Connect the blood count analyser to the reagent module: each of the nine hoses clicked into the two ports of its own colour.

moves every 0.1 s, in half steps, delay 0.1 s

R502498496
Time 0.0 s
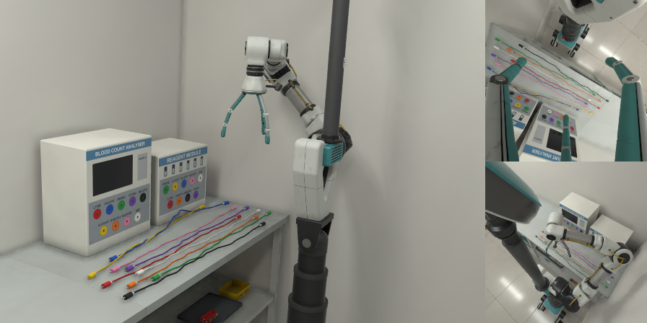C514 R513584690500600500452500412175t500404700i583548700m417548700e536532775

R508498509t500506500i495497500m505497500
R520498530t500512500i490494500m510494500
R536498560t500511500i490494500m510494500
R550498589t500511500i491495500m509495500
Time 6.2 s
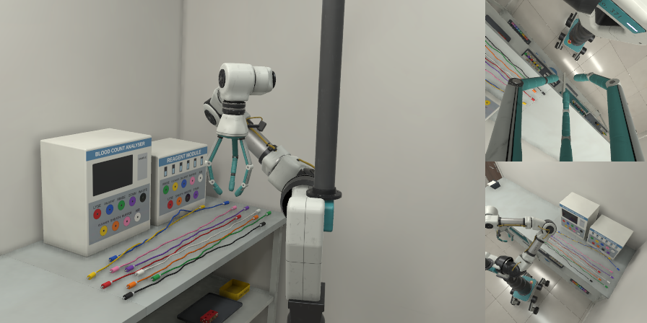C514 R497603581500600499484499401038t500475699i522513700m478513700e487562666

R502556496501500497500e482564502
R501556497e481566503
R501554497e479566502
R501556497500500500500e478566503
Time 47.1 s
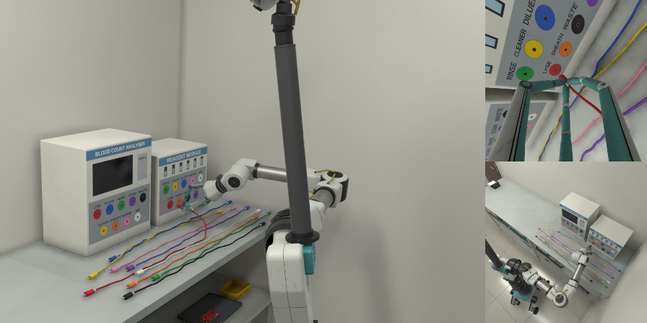C514 R451672753429557542547582469004t500493698i508504699m492504699e590629703

R488498503
R475498509
R468498514
R470498513
R481496511
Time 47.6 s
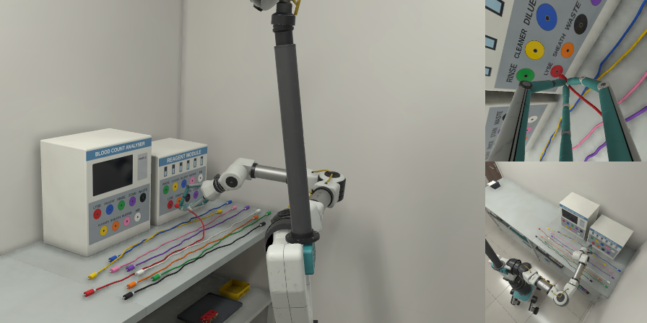C514 R448672755429557542547582469004t500493698i508504699m492504699e586629705

R486496504
R491496504
R491496501
R488494503
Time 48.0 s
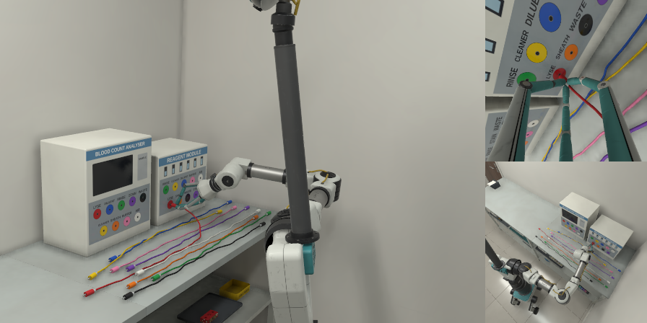C514 R445672757429557542547582469004t500493698i508504699m492504699e584630706

R483494504
R478492507
R473492511500500500500
R473492511
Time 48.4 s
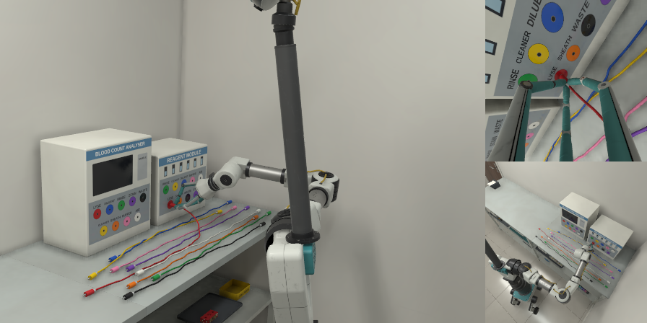C514 R444671758430557542548582468004t500495698i508507699m492506699e581631707

R473492511t500506498m514490494
R478496507
Ri486488494
R493500500
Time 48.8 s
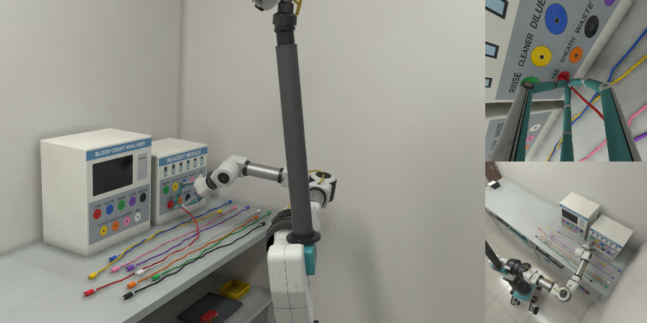C514 R442671759430558542549581468005t500498697i508510699m492509699e579631708

R502504496
R508506494
R510504493
R507502493
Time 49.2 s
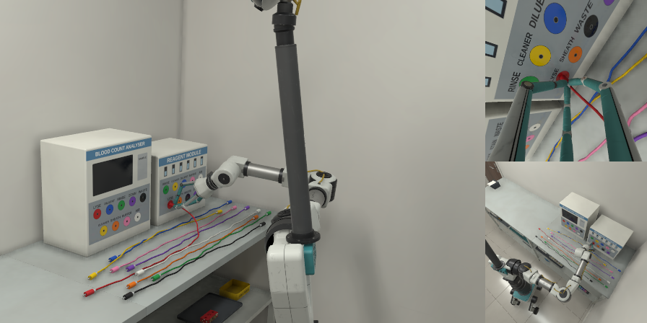C514 R443672758430557542548582468004t500496697i508506699m492506699e581630707

R506500494
hold
hold
R502496496
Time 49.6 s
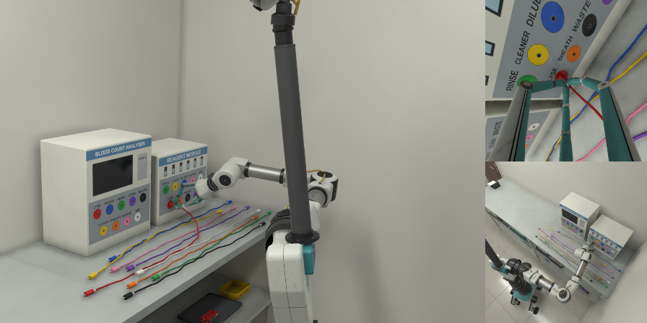C514 R443672758429557542548582468003t500494698i508504699m492504699e582630707

R501494497t500500499i493498497m506497497
R506488494t500488502i506505500m494505500
R515478490500502500500t500480502i514510501m486509501
R524472486500512500500t500483502i515510502m484510502
